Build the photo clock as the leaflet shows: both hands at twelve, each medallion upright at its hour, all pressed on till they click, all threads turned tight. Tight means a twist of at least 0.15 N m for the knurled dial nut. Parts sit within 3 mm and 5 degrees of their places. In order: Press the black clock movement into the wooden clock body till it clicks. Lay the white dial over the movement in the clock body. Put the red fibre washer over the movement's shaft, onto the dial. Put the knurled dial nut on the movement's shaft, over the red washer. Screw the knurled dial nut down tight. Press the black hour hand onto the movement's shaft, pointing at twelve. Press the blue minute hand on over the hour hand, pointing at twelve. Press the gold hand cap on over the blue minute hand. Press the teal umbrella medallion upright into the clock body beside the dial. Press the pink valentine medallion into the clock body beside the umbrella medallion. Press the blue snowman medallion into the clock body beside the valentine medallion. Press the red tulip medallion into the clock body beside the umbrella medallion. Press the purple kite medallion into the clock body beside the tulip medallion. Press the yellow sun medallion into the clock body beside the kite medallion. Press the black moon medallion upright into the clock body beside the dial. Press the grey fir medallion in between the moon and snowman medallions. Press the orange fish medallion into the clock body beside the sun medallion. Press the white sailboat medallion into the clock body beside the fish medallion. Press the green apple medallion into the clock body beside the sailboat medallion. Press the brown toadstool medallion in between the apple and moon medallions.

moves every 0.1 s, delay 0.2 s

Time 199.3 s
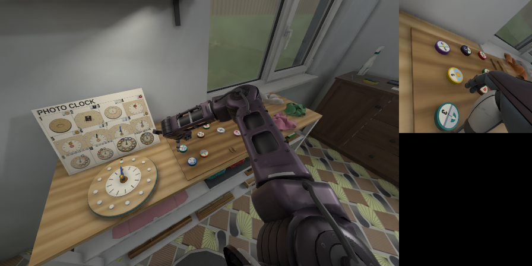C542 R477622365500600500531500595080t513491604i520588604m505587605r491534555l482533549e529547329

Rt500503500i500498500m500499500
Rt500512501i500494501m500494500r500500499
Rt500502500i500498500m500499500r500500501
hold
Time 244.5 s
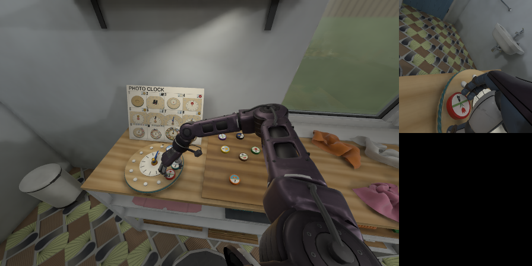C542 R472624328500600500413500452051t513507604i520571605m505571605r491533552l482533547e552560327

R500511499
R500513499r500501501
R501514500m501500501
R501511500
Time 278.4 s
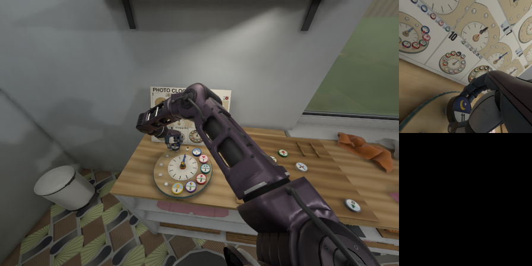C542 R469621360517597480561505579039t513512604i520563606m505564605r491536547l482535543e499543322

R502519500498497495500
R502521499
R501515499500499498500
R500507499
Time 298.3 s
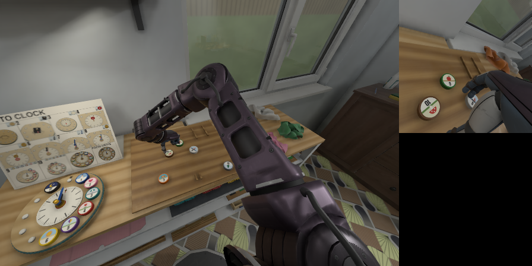C542 R465614353500600500555500584062t512502605i520577605m505577606r492534555l482533550e510533323

B495492486
hold
hold
hold
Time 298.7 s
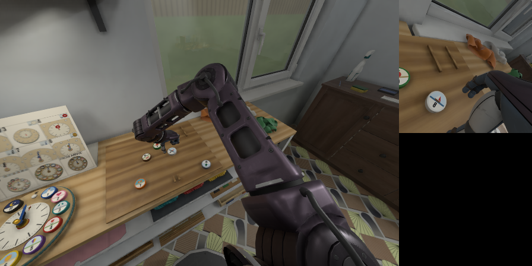C542 R465614353500600500555500584062t512502605i520577605m505577606r492534555l482533550e507533323

hold
hold
hold
hold
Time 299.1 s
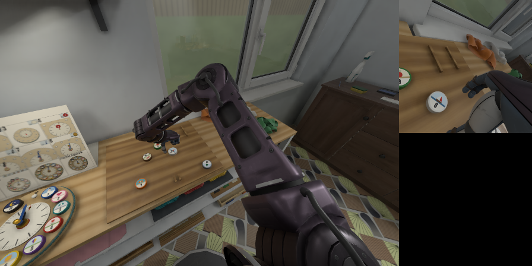C542 R465614353500600500555500584062t512502605i520577605m505577606r492534555l482533550e508533323

R504500498500490500500
R510501496500478500500
R518502495500464500500
R521502493500456500500e559504511
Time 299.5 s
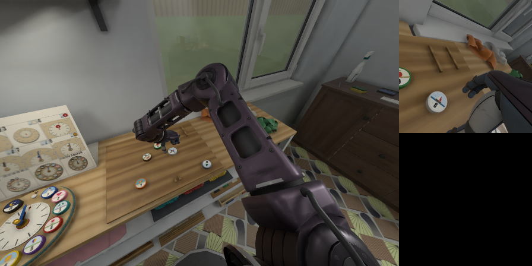C542 R467615353500600500548500588062t512502605i520577605m505577606r492534555l482533550e512532324

R524503492500450500500e578520512
R524504492500449500500e585532507
R524504493500448500500e585533497
R524504493500449500500e576532489
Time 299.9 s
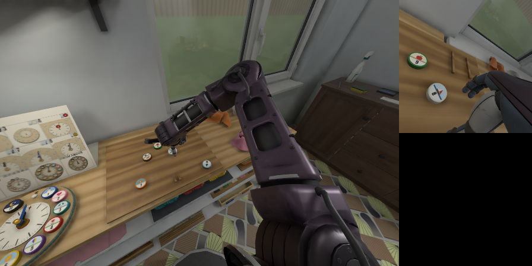C542 R475616350500600500490500600062t512502605i520577605m505577606r492534555l482533550e538537327

R524505492499449500500e567529483
R524506493499450500500e551516482
R521506494500455501500e531503486
R517503496500462501500e516493491
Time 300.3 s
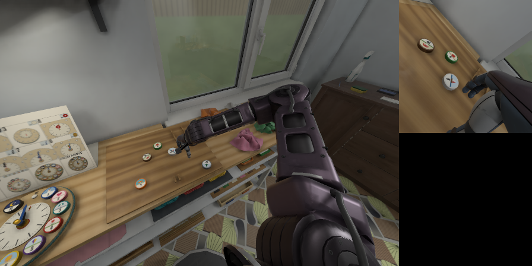C542 R484618347501600499429501570062t512502605i520577605m505577606r492534555l482533550e563547322

R514503497500467501500e511500494
R514504497500467500500e513513494
R516504496500465500500
R517505494499462500500
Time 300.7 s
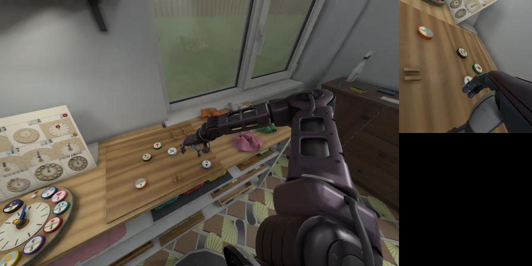C542 R491619346500600500404500526062t512502605i520577605m505577606r492534555l482533550e569547319

R518506493499457501500
R520507492499452501500
R522507492500450501500e488509507
R521507493500451500500
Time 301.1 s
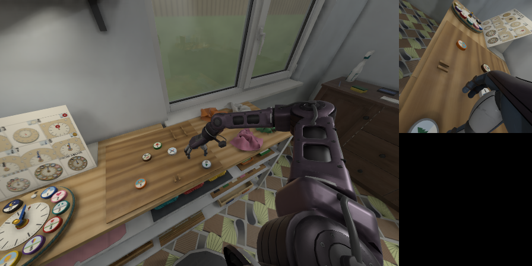C542 R498622344500600500403500474062t512502605i520577605m505577606r492534555l482533550e570555319

R517506494500460500500
R512505495500471499500
R507503497500485499500
R502501498500494499500
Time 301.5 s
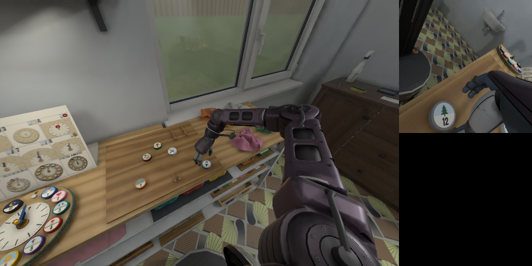C542 R505624342499600499434499425062t512502605i520577605m505577606r492534555l482533550e565557322

hold
hold
R500509499t500504500i500495500m500495500
R500518499
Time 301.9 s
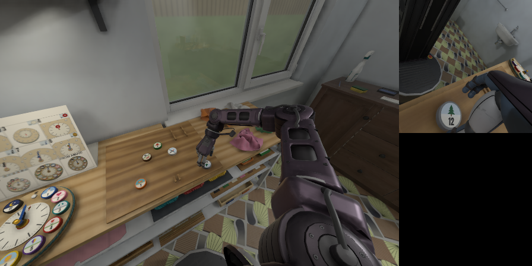C542 R507625341500600499441499419062t512502605i520577605m505577606r492534555l482533550e564557322

R500522499t500504500
R500518499t500504500i500495500m501495500
R500510499t500504500i500495500m501495500
Rt500504500i500495500m500495500
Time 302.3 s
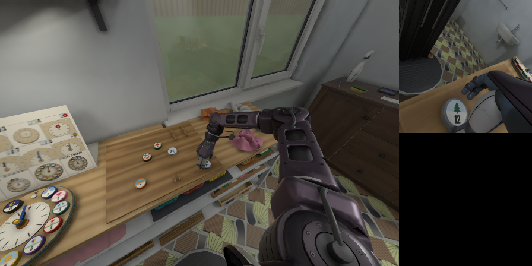C542 R507632341500600499441499419053t512506605i520572605m505572606r492534555l482533550e562561323

Rt500504500i500495500m500495500
Rt500504500i500495500m500494500
Rt500504500i500495500m500494500
Rt500503500i500499500m500498500
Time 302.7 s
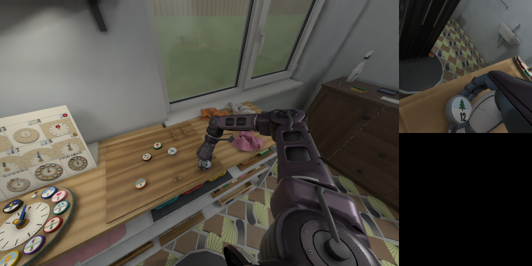C542 R507633341500600499441499419043t512510605i520566605m505566606r492534555l482533550e562561323

Rt501512498i499496499m500496498r500500499l500500498
Rt502520496i499492498m500492497r500500497
Rt502522496i499490498m500490497
R499498499t501522496i499488498m499488497l501500498
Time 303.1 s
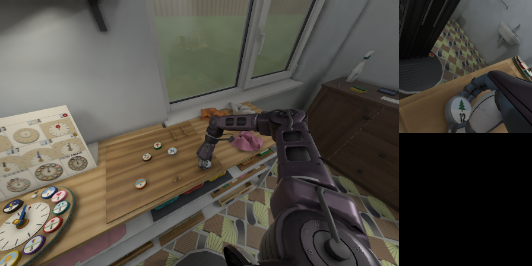C542 R507633341500600499441499419040t513511604i520565605m505565605r492534555l482533549e562561323

R499491499r500500498
R499482499r500500498l501500498e505489498
R500470499r500500498l500500498e508484497
R500461499e509481497
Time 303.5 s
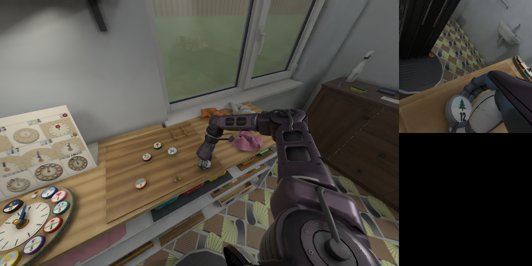C542 R507631341500600499441499419039t513512604i520564605m504563605r492534552l483533547e563560323

R500461499r500500498l500500498
R499467499
R499481499
R499492499r499501499l500501499
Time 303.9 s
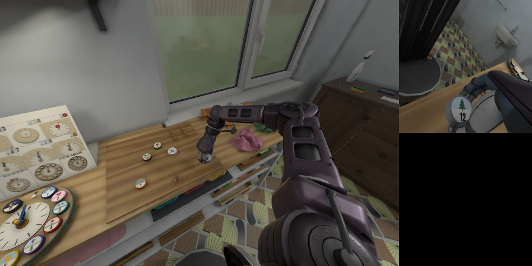C542 R507616341500600500441500419039t513512604i520564605m504563605r492534549l482533545e566553321

hold
hold
hold
R500499499m501490497r500501499l500501499
B501505500
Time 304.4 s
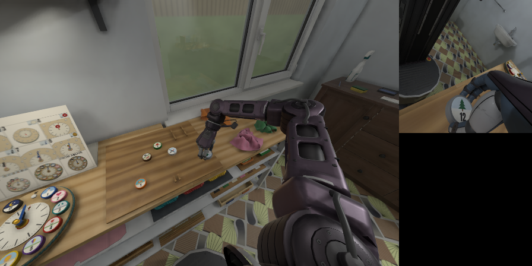C542 R507614341500600499441499419039t512512604i520564605m504563605r491534548l482534544e566553321

B502514500
B503525499
B504534499
B506543498
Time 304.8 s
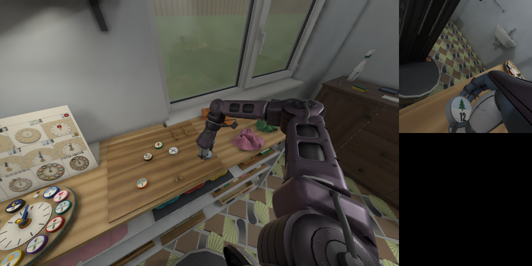C542 R506614341500600499441499419039t512512604i520564605m505563605r491535547l482535543e565552321

B507551498
B508557498
B509563498
B509567498
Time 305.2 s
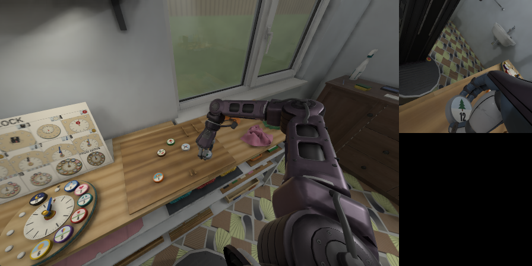C542 R506614341500600499441499419039t512512604i520564605m505563605r491535547l482535543e565552321

B510570498
B510571498
B510569497
B509567497
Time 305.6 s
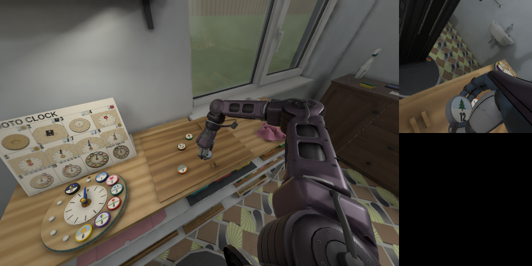C542 R507614341500600500441499419039t512512604i520564605m505563605r491535547l482535543e566553321

B509564498
B508558499
B507552499
B506544498
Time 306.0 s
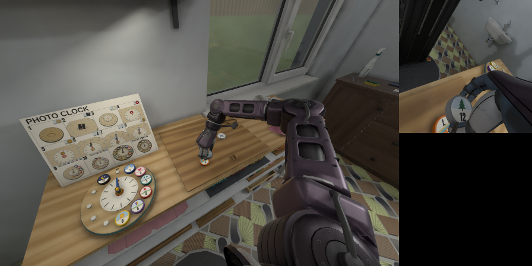C542 R507614341500600500441500419039t512512604i520564605m505563605r491535547l482535543e567553322

B505536498
B504526499
B502516500
hold
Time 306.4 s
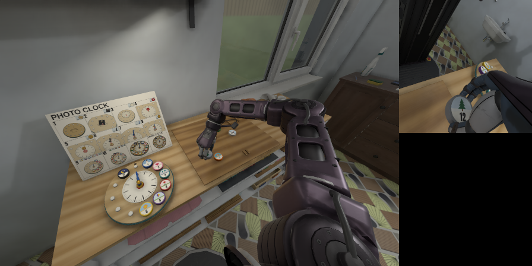C542 R507614342500600500441500419039t512512604i520564605m505563605r491535547l482535543e567553322

hold
hold
hold
hold
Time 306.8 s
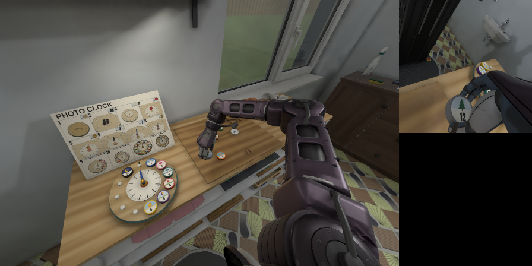C542 R507614341500600499441499419039t512512604i520564605m505563605r491535547l482535543e566553321

R490499498500508500500
R481499498500517500500
R468499498500529500500
R457498497501538500500
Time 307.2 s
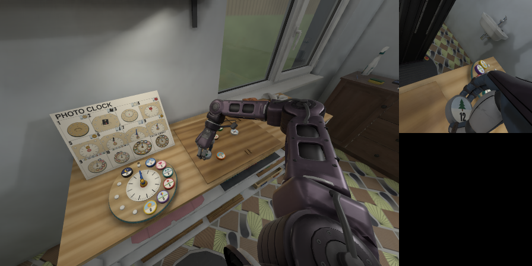C542 R504614341500600499433499425039t512512604i520564605m505563605r491535547l482535543e566553321

R449499497501546500500e495491502
R447499496501548500500e487482505
R453500497501542501500
R461500497501534501500
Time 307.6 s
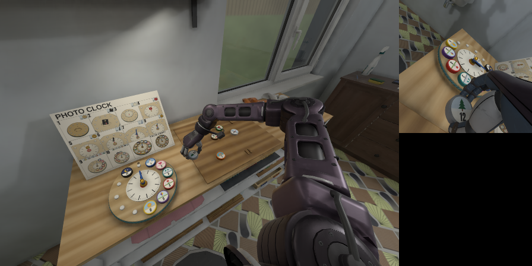C542 R486614341501600500404501473039t512512604i520564605m505563605r491535547l482535543e563549322

R466500497501530501500
R468501497500529501500e472482507
R467501496500529501500e473500508
R467502497500529500500e476518509
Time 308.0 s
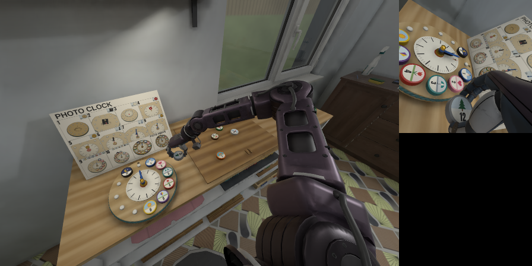C542 R471615339501600499402501520039t512512604i520564605m505563605r491535547l482535543e553541325

R465503498501531500500
R458504498501538501500
R450505497502545501500
R444507496502550501500e422517501
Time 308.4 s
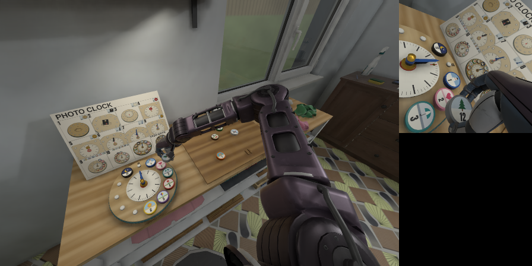C542 R459617339501600499416501555039t512512604i520564605m505563605r491535547l482535543e541548329

R443508496501550500500e410508491
R447509496501547500500e408497480
R454508496501542500500e419495473
R466506497501532500500e438495473
